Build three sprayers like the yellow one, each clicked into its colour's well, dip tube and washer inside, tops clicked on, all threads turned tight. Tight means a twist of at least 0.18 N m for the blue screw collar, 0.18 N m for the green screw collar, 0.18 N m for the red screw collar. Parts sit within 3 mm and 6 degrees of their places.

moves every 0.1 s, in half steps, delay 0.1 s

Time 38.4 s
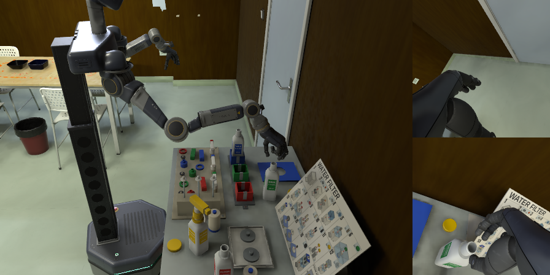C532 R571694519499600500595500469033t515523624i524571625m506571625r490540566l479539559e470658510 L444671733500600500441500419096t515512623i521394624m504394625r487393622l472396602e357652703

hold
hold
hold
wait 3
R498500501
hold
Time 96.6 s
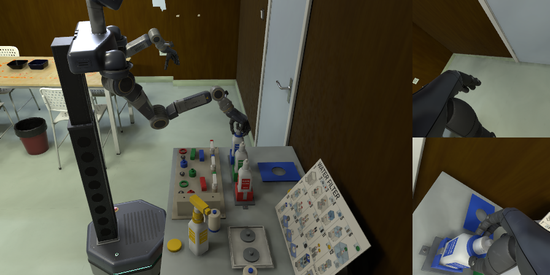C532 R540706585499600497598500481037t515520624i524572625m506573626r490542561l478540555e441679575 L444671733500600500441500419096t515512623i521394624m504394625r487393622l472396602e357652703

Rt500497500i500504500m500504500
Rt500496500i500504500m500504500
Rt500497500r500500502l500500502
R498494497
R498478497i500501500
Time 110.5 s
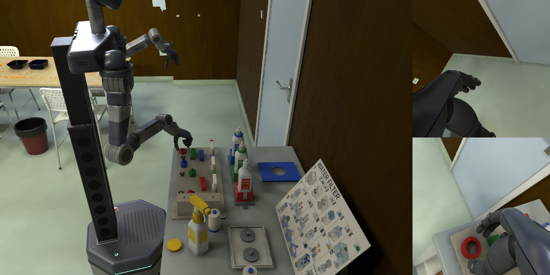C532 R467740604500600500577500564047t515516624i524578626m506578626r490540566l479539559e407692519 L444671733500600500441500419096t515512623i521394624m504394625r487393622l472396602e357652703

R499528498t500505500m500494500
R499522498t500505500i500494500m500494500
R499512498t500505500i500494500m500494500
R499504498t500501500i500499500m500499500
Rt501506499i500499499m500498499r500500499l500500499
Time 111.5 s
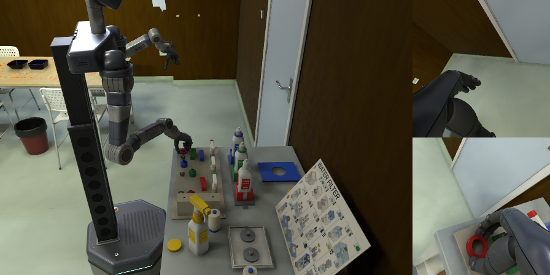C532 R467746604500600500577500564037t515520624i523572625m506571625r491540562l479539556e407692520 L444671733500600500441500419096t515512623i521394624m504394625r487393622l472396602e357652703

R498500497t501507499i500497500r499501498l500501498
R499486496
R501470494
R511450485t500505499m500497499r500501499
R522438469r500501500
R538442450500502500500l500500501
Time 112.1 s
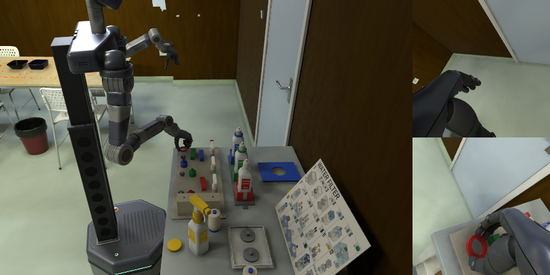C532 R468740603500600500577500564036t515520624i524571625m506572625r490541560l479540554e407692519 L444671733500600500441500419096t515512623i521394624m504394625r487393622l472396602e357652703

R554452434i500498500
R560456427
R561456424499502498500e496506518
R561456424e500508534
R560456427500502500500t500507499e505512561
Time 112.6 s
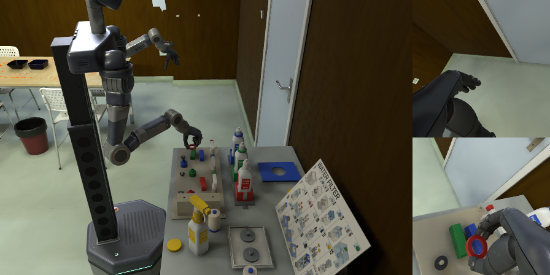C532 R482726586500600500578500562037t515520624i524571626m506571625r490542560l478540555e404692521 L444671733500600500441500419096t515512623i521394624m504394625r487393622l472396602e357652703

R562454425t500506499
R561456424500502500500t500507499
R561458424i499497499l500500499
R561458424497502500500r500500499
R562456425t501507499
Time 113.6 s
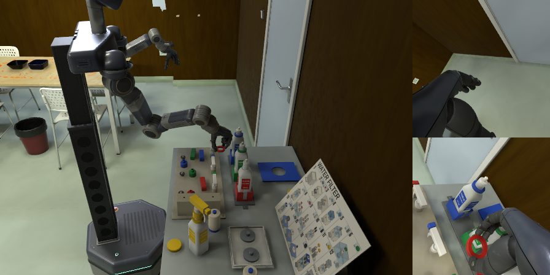C532 R517702547500600500580500560036t515520624i524571625m506572625r490542559l478540554e441684564 L444671733500600500441500419096t515512623i521394624m504394625r487393622l472396602e357652703

R561456424499504498500
R559458425
R554460428500502500500
R552464435500502500500
R543480447499502498500
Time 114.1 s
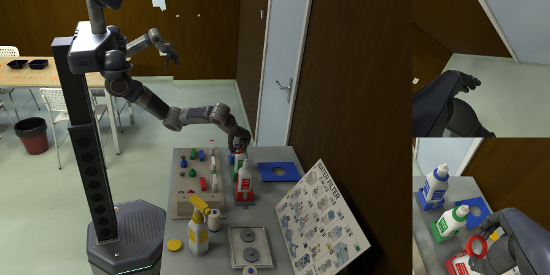C532 R534690527500600500581500559036t515520624i524571625m506572625r490542559l478540554e465670556 L444671733500600500441500419096t515512623i521394624m504394625r487393622l472396602e357652702

R529500459499502498500
R517518475
R507526490t500505500i500498500
R500520497
Rr500500501l501500501
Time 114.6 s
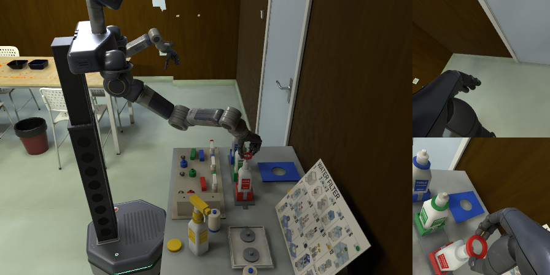C532 R542691517500600499582500558037t515520624i524571625m506572625r490542559l478540554e471665548 L444671733500600500441500419096t515512623i521394624m504394625r487393622l472396602e357652702

Rt500506499m500498500
hold
R499500498
hold
R498506497
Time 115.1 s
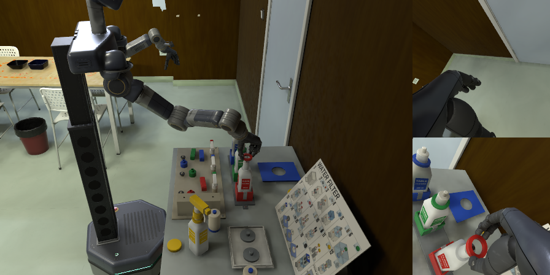C532 R542692517500600499582500558037t515520625i524572626m506572626r490542560l479540555e470666548 L444671733500600500441500419096t515512623i521394624m504394625r487393622l472396602e357652702

R496518498e496504505
R497528500502500499500e495506506
R497534500
R499536498
R499534498
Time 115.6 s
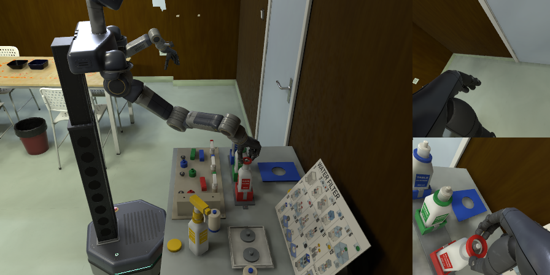C532 R542698517501600500582499558037t515520625i524572626m506572626r490542560l479540555e469667549 L444671733500600500441500419096t515512623i521394624m504394625r487393622l472396602e357652703

R498528497
R499522498
R499514498t500502500i500499500m500498500
Rt500499500i500499500m500499500
Rt500498500i500502500m500502500
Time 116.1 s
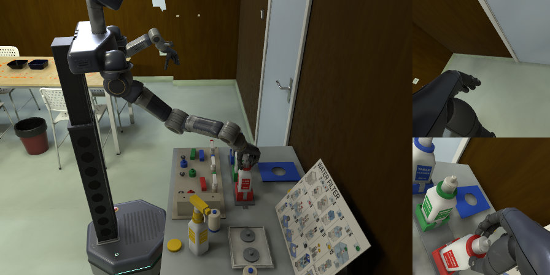C532 R542705517501600500582499558037t515520625i524572626m506572626r490542560l479540555e467670549 L444671733500600500441500419096t515512623i521394624m504394625r487393622l472396602e357652703

Rt500498500i500503500m500503500
Rt500497500i500505500m500505500
Ri500505500m500505500r500500501l500500501
Rr500499503l500499502
Ri500501500r500498503l500499504
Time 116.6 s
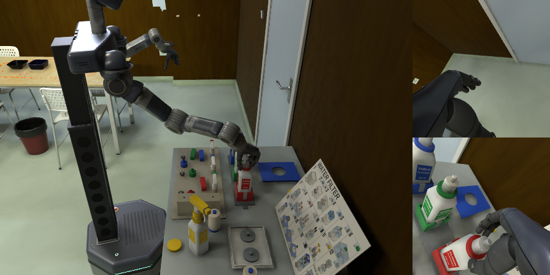C532 R542705517501600500582499558046t514516625i524577626m506578626r490541561l479540555e467670549 L444671733500600500441500419096t515512623i521394624m504394625r487393622l472396602e357652703

Rm500500499r500499503l501499503
R497498500r500500502l500500502
Rr500500502l500500501
R497500500
hold
Rr500500501
R499496498
R499478498
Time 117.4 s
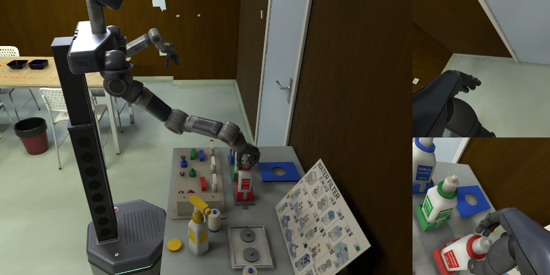C532 R542705517501600500582499558047t514516625i524578626m506578625r490540566l478539559e467670549 L444671733500600500441500419096t515512623i521394624m504394625r487393622l472396602e357652703

R499458498
R498450497
R496450498t501505500i500495500m500496500
R491458504500496500500i500494500m500495500
R485470513500492500500t500505500i500494500m500495500
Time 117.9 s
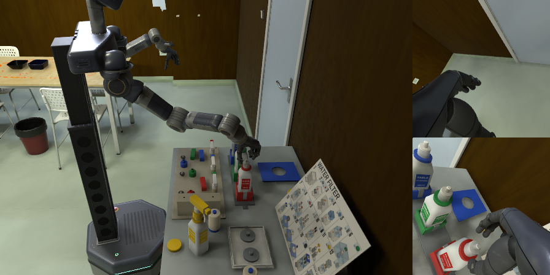C532 R541695517501600500582499558046t515516625i524577626m506577625r490540566l478539559e469667549 L444671733500600500441500419096t515512623i521394624m504394625r487393622l472396602e357652703

R471494528500490500500t500505500i500495500m500495500
R454518543500488500500t500501500i500498500m500499500e470526534
R439530556500486500500t500506499i499496499m500498499r500501498l501500499
R433534564500484500500t500502500i500499500m500498500r500501500l501500500
R429538566501484502500t500504499i500498499m500498500r500500499
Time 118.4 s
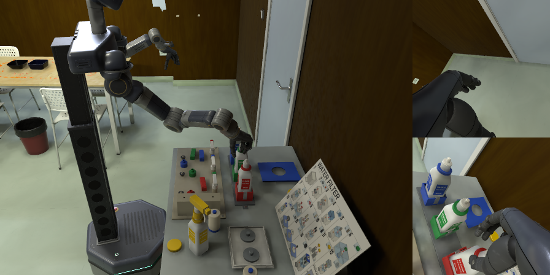C532 R532695527502600499576499566033t515523625i524569626m506571625r490540566l479539559e463672555 L444671733500600500441500419096t515512623i521394624m504394625r487393622l472396602e357652703

R428538564501484502500t500504499i500498500m500498500r500500498l500501498
R428538564501484502500t500499500i500501500m500499500r500500501l500500501
R431538565501484502500e417538515
R431538565501482502500e411536507
R429538566501482502500t500499500e405536492
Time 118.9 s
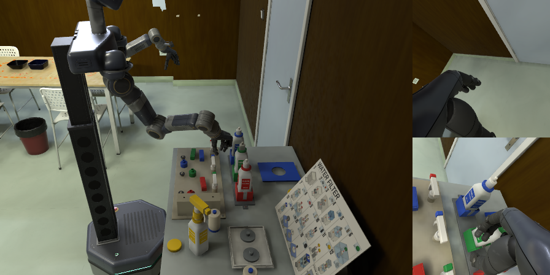C532 R513706545501600499565500576028t515525624i524568625m506569625r490540566l479539559e441685562 L444671733500600500441500419096t515512623i521394624m504394625r487393622l472396602e357652703

R429538566501484502500e400534474
R431538565501484502500
R431536565501484502500
R431536565502484499500
R431538565502482499500
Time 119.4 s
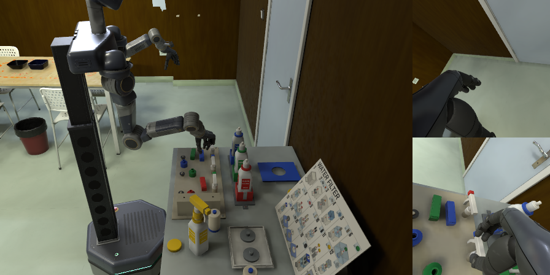C532 R493716564500600499552501586030t515524624i524569625m506569625r490541566l479539560e414694550 L444671733500600500441500419096t515512623i521394624m504394625r487393622l472396602e357652703

R429538566503482500500
R428538567501484502500
R431540565501484502500
R441544555503486500500
R455548540503490500500
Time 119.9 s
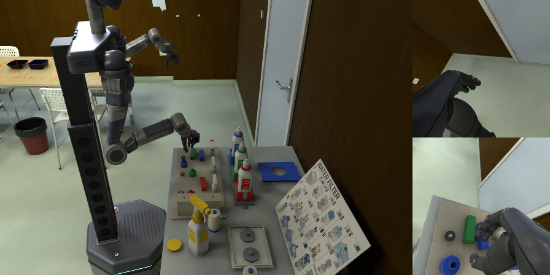C532 R474727582500600499537501593030t515524624i524569625m506569625r490541566l479539560e402692521 L444671733500600500441500419096t515512623i521394624m504394625r487393622l472396602e357652703

R474546522500494500500
R489540508
R497522502
R499506498
hold
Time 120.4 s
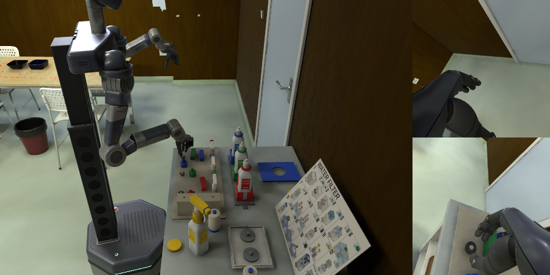C532 R468737588500600499533501594030t515524624i524569625m506569625r490541566l479539560e401690516 L444671733500600500441500419096t515512623i521394624m504394625r487393622l472396602e357652703

hold
R499516498502500499500
R499534498t500503500i500496500m500497500
R499536498t500504500i500495500m500496500
R499526498t500504500i500495500m500496500
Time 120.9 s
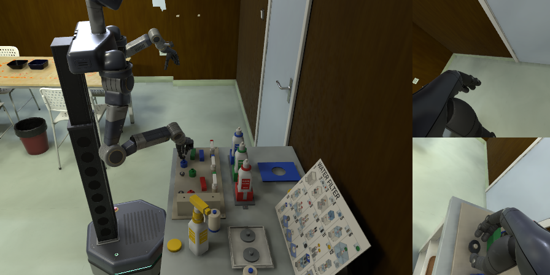C532 R468742588500600500533500595027t515526624i524567625m506567625r490541566l479539560e401690515 L444671733500600500441500419096t515512623i521394624m504394625r487393622l472396602e357652703

R499514498t500504500i500495500m500496500
Rt500503500i500495500m500496500
Rt500499500i500499500m500501500
Rt500504499i499499499m500499499r500500499l500500499
Rt501507498i499498499m500498499r500500497l500500497
Rt500506499
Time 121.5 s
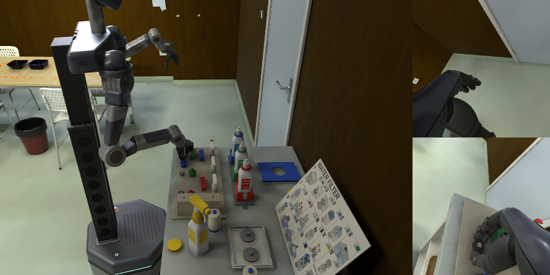C532 R468745588501600500533500595020t515529624i524563625m506564625r490541566l479539559e401690515 L444671733500600500441500419096t515512623i521394624m504394625r487393622l472396602e357652703

Rt500504499r500500497l501500497
Rr500500497l501501498
R499498498l500501498
R499486498r500501498
R500470497
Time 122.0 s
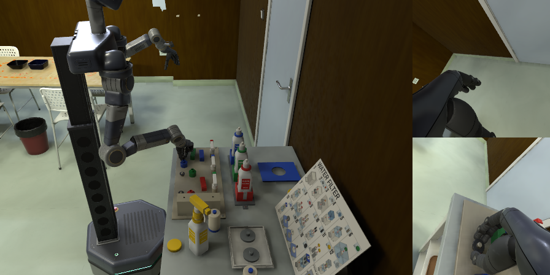C532 R468745588500600500533500595019t515529624i524563625m506564625r490541561l479540555e401690515 L444671733500600500441500419096t515512623i521394624m504394625r487393622l472396602e357652703

R505452496
R513436498501502502500
R532424497501504502500
R554420496500504500500
R573430494499504498500
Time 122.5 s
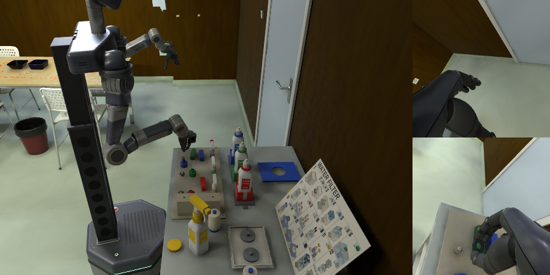C532 R473728588500600500534499594019t515529624i524563625m506564625r490541561l479540555e402692521 L444671733500600500441500419096t515512623i521394624m504394625r487393622l472396602e357652703

R584440493500504500500t500505499i500497499m500497499r499500498l500501499
R587444491500504500500
R589444493500504500500t500506499l500501499e582474641
R589444493r500501499l500500499e593462615
R589444493499504498500m500497499r500501499e597456583
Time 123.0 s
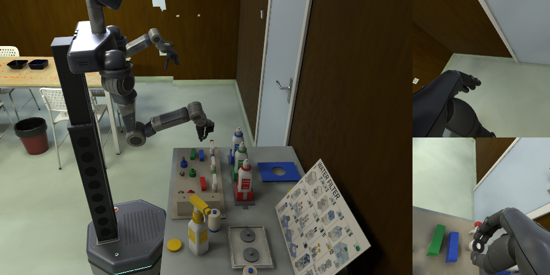C532 R497712587500600501538499593019t515529624i524562625m506564625r490541559l478541554e418692558 L444671733500600500441500419096t515512623i521394624m504394625r487393622l472396602e357652703

R590444492499504498500i499497499r500501499l501500499
R589444493499504498500
R589444493499504498500
R586444492499504498500
R581448493
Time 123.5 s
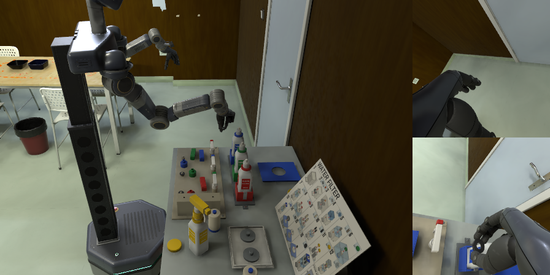C532 R522697585500600500541500591019t515529624i524562625m506564625r490542558l479541553e444678573 L444671733500600500441500419096t515512623i521394624m504394625r487393622l472396602e357652703

R574456493502504499500
R560474494
R544494496500502497500e530470498
R525514497
R510526497
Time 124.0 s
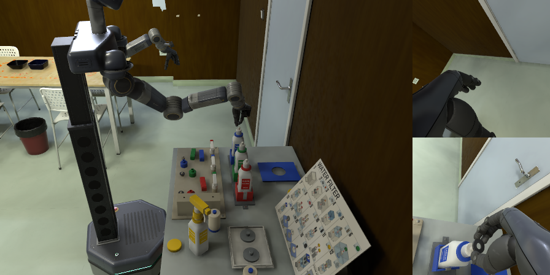C532 R539691585501600500543500590019t515529624i524562625m506564625r490542558l479541553e460666573 L444671733500600500441500419096t515512623i521394624m504394625r487393622l472396602e357652702

R502520496
R498506497500502500500
hold
hold
R497510500498500497500
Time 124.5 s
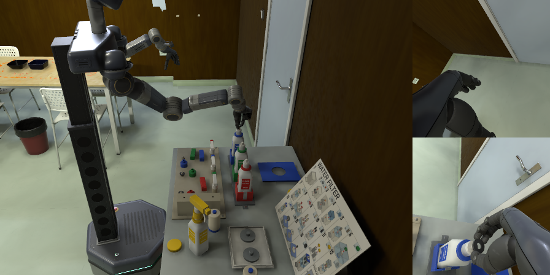C532 R539694584501600500544500590019t515529624i524562625m506564625r490542558l479541553e460666572 L444671733500600500441500419096t515512623i521394624m504394625r487393622l472396602e357652702

R497520500496500495500
R497522500
R497518500499500498500t501505499i500498500
R497510500t500502500i500499500m500499500
Rt500499500i500501500m500501500
